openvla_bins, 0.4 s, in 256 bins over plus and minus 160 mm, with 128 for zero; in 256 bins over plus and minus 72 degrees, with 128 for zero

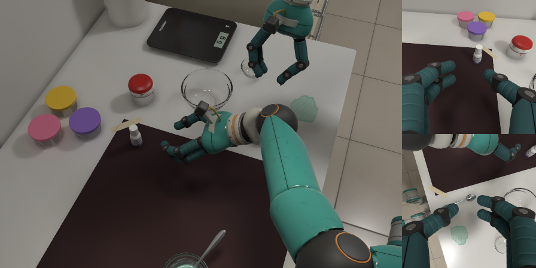R 137 -120 845, -19 79 58, -83 -45 33, 27, tips 0 -24 143, 12 20 145, -12 20 145. L -54 6 892, -79 10 60, 32 -78 54, 41, tips 0 30 145, 12 -28 146, -12 -28 146. Camera 852, -3 -57 -82

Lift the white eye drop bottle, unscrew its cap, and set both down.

110 139 133 123 145 164 81 128 126 129 128 131 129 128 131 129 114 128 173 138 104 143 101 128 128 128 128 128 128 128 128 128
